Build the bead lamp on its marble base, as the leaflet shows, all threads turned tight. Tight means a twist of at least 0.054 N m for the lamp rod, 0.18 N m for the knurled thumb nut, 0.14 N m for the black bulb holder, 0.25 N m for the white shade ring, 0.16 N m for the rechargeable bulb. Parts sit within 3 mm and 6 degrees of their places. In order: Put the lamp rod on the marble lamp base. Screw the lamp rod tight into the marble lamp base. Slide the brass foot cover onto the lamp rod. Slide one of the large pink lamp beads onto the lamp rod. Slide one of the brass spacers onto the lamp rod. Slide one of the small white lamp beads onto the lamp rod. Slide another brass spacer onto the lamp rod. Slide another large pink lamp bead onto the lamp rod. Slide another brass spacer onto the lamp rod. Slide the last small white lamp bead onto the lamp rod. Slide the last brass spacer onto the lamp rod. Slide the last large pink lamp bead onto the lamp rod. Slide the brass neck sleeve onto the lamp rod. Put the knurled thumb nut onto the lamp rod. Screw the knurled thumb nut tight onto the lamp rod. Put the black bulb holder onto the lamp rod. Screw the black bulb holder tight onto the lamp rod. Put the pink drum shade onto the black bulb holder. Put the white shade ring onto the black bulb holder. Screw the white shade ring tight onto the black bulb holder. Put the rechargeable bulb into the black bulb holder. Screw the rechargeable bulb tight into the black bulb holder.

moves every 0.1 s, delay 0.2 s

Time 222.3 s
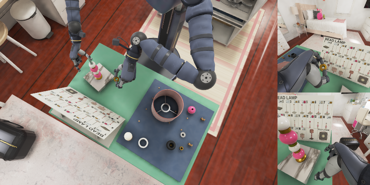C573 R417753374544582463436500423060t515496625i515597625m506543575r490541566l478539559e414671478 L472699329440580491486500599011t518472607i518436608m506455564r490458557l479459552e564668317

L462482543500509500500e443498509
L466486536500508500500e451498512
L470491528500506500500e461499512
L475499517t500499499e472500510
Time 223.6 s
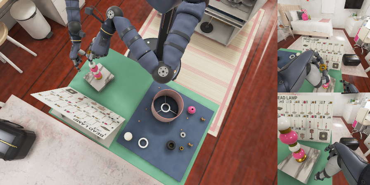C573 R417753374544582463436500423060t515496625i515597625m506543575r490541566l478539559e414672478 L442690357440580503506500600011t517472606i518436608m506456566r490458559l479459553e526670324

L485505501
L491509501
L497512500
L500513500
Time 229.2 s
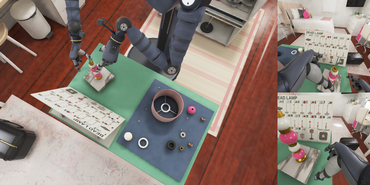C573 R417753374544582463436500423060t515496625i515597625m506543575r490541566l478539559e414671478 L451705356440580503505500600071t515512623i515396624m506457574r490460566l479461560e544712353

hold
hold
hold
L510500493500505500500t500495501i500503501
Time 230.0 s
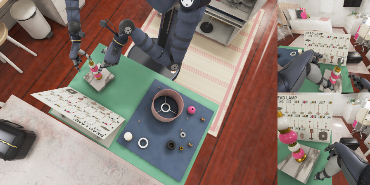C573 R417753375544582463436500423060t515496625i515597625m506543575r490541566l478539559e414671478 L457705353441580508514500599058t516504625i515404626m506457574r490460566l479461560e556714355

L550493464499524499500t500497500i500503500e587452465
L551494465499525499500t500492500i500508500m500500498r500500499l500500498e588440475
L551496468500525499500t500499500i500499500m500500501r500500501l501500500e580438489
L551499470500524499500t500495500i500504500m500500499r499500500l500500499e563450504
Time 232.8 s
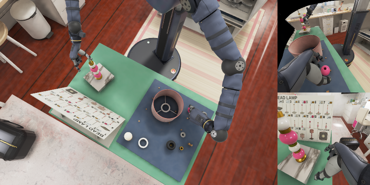C573 R417753374544582463436500423060t515496625i515597625m506543575r490541566l478539559e414671478 L584749302525586544587500451037t515489624i515417626m506457574r490460566l478461560e603677335

hold
hold
L495509502
L490516505
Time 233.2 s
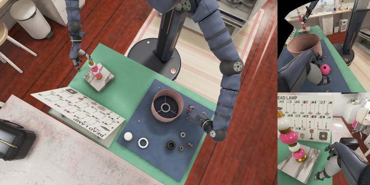C573 R417753374544582463436500423060t515496625i515597625m506543575r490541566l478539559e414671478 L584750302525587543587500451037t515489624i515417626m506457574r490460566l478461560e603677335

L491520505
L495520502
L498521501
L500519500
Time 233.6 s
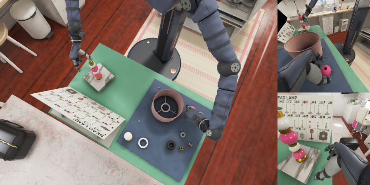C573 R417753374544582463436500423060t515496625i515597625m506543575r490541566l478539559e414671478 L582755303525587543587500451037t515489624i515417626m506457574r490460566l478461560e601681335

L500512500
hold
hold
hold
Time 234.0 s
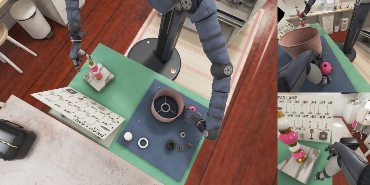C573 R417753374544582463436500423060t515496625i515597625m506543575r490541566l478539559e414671478 L581762304525587544587500451037t515489624i515417626m506457574r490460566l478461560e595685335

hold
L501501498t500496500i500504500
Lt500495500
Li500504500
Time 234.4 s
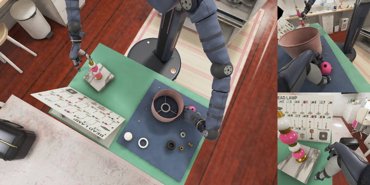C573 R417753374544582463436500423060t515496625i515597625m506543575r490541566l478539559e414671478 L581762304525587543587500451037t515489624i515417626m506457574r490460566l478461560e595685335

Lt500496500i500505500
Lt500496500i500505500
Li500506500
Lt500496500i500506500
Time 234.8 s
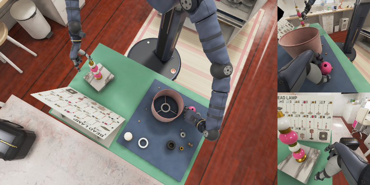C573 R417753374544582463436500423060t515496625i515597625m506543575r490541566l478539559e414671478 L581762303525587543587500451029t515484624i515423626m506457574r490460566l478461560e595685335

Lt500498499i500503499
Lt500493499i500507499m500500498r500500499l501500498
L501500499t500488498i501511498m500500497r500500497
L501490499t501487498i502513498m500500497l501500497
L500477500t501486498i502514497m500500497r500500497
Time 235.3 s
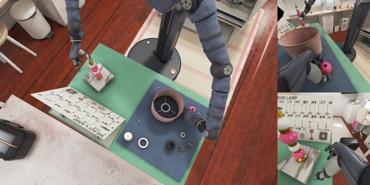C573 R417753374544582463436500423060t515496625i515597625m506543575r490541566l478539559e414671478 L581762303525587543587500451026t515482624i515426625m506456574r490460566l478461560e595685335

L500466500m500500497r500500497l501500497
L500460500m500500497r500500497
L500457500m500500497r500500497l500500498e524466499
L498457500t502485497m500500497r500499497l500500498e520464498
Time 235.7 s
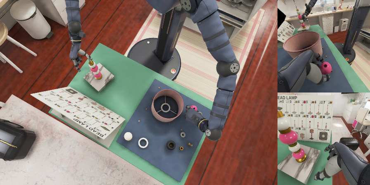C573 R417753374544582463436500423060t515496625i515597625m506543575r490541566l478539559e414671478 L581753303525587543587499451025t515481624i516427625m506456570r490460562l479461556e602680336

L492459502
L483462505501498501500m500500497r500499498l500499498
L468468509501497501500
L455473512501496500500
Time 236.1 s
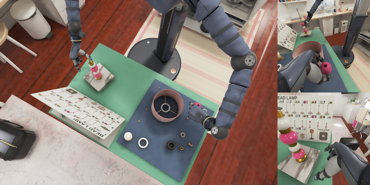C573 R417753374544582463436500423060t515496625i515597625m506543575r490541566l478539559e414671478 L580734303525587543587499450024t515481624i516427625m506456566r490460559l479460554e611666336

L447478514501495500500t501486498m500499498r500499499l500499498
L444481514500494500500e496494494
L443483515500494500500e493489490
L445483515500494501500r499499499l500499500e490486487
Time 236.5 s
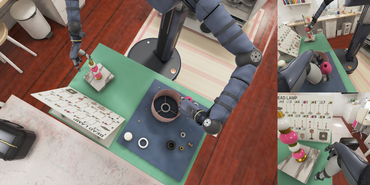C573 R417753374544582463436500423060t515496625i515597625m506543575r490541566l478539559e414671478 L562722308523587545589500455024t515481624i516427625m506456564r490459557l478459552e613663336

L452485513500495501500e489485487
L459488510500496501500
L464490508500496501500e488489489
L464490508500495501500e490511495
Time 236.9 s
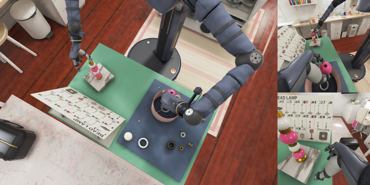C573 R417753374544582463436500423060t515496625i515597625m506543575r490541566l478539559e414671478 L540714315520586546592499462025t515481624i516427625m506455562r490458556l478458551e609657331

L463490509500495501500e487531498
L462490509500496500500e482533497
L457488510500496500500
L449485514500495501500
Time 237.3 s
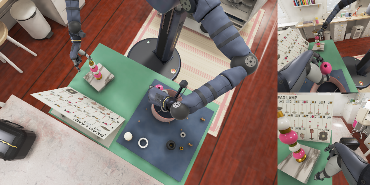C573 R417753374544582463436500423060t515496625i515597625m506543575r490541566l478539559e414672478 L524709319517586548594500467025t515481624i516427625m506455562r490458556l478458551e603660328

L444482515500495501500
L443482516499495500500
L444482516499494500500
L444482516500494501500
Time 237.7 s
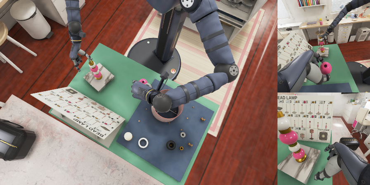C573 R417753374544582463436500423060t515496625i515597625m506543575r490541566l478539559e414672478 L503702325514586549596500473025t515481624i516427625m506455562r490458556l478458551e590673325

L444482515500494501500
L444482515500494500500
L444483516500494500500
L444483516500495501500
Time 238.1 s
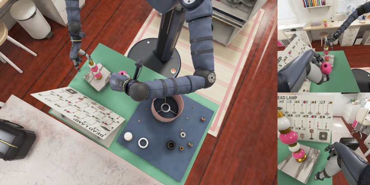C573 R417753374544582463436500423060t515496625i515597625m506543575r490541566l478539559e414672478 L476693332509586549598500482025t515481624i516427625m506455562r490458556l478458551e564680321

L444483516500495501500
L445483516500494501500
L451486516500495501500
L460490515499496500500
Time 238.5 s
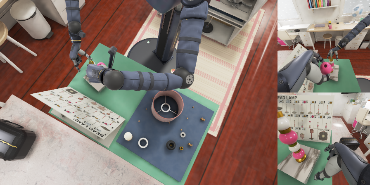C573 R417753374544582463436500423060t515496625i515597625m506543575r490541566l478539559e414672478 L454686338506586550599500488025t515481624i516427625m506455562r490458556l478458551e546679322

L476498516499497500500t503486497r500499499
L491506518
L500508514
hold
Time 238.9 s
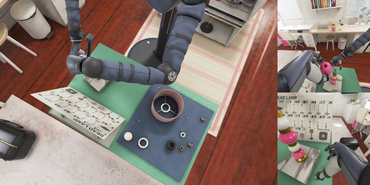C573 R417753375544582463436500423060t515496625i515597625m506543575r490541566l478539559e414672478 L437682345504587550600499494025t515481624i516427625m506455562r490457556l478458551e531676325

Lt500486498
hold
hold
L500501500
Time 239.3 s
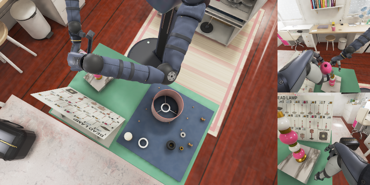C573 R417753374544582463436500423060t515496625i515597625m506543575r490541566l478539559e414671478 L437683349503587550600500494025t517481624i515427625m506455562r490457556l478458551e531678326

hold
L501501507
L503502516
L504504519
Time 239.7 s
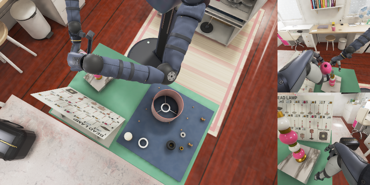C573 R417753374544582463436500423060t515496625i515597625m506543575r490541566l478539559e414671478 L437684349503587550600500494025t516481625i516427625m506455562r490457556l478458551e531678326

L503505516
L502508509
L501511503
L500516500
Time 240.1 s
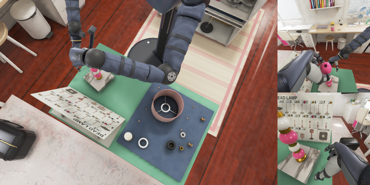C573 R417753375544582463436500423060t515496625i515597625m506543575r490541566l478539559e414671478 L438685356503587550600500494025t516481625i516427625m506455562r490457556l478458551e532681327

L500520500
L500528500
L500536500
L500535500
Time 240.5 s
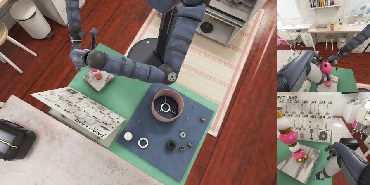C573 R417753374544582463436500423060t515496625i515597625m506543575r490541566l478539559e414671478 L438692356503587550600500494025t516481625i516427625m506455562r490457556l478458551e534684328

L501528500
L501520500
L500514500
L500509500
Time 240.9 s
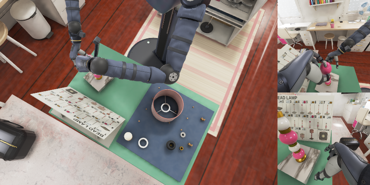C573 R417753374544582463436500423060t515496625i515597625m506543575r490541566l478539559e414671478 L438704356503587550600500494025t516481625i515427625m506455562r490457556l478458551e537689330

hold
hold
Lt500488498i501512498
L500501500500499500500t500494499i500505499
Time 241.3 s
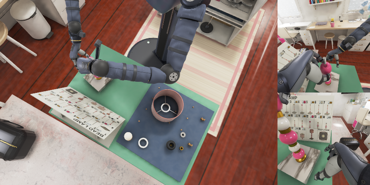C573 R417753374544582463436500423060t515496625i515597625m506543575r490541566l478539559e414671478 L438708356503587550600500494025t516481625i515427625m506455562r490457556l478458551e537690331

Lt500501500i500499500
Lt500502500i500498500
L501500501t500503500i500498500
L500499499t500504500i500497500
L500494492t500507500i500492500m500501504r500501502l500501501
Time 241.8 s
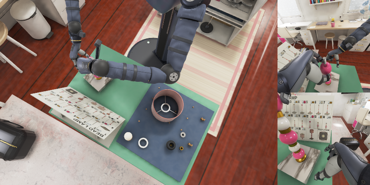C573 R417753374544582463436500423060t515496625i515597625m506543575r490541566l478539559e414671478 L438708356503587550600500495028t516483625i515425625m506455562r490457556l478458551e537690331

L499488484t499506500i500493500m500502507r500502506l501502505
L499482475m500502507r500501504l500501503
L498480471m500500506r500503504l501502505
L499482475m500499505r500502504l500500503
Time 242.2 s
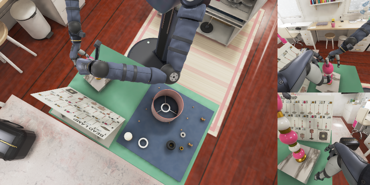C573 R417753374544582463436500423060t515496625i515597625m506543575r490541566l478539559e414671478 L438705353503587550600500495036t516489625i515418626m506457566r490458558l478459553e537688330

L499487482
L500494491l500500502
L500498498m500500501r500500502
L500501500t500499500
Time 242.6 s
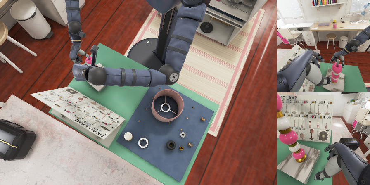C573 R417753374544582463436500423060t515496625i515597625m506543575r490541566l478539559e414671478 L438697342503587550600500495039t515490625i515417625m506457573r490461564l478460557e535683327

Lr500499501l501500501
Lr500499501
Le496507506
Le490517515
Ll500501500e485522521
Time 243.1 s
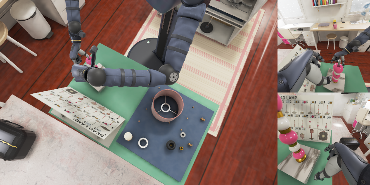C573 R417753374544582463436500423060t515496625i515597625m506543575r490541566l478539559e414671478 L437697342503587550600500495038t515490625i515417625m506457574r490460566l479460559e534683327

Le483521523
Le481518525
L500501500500500500500e480515526
Le478513526
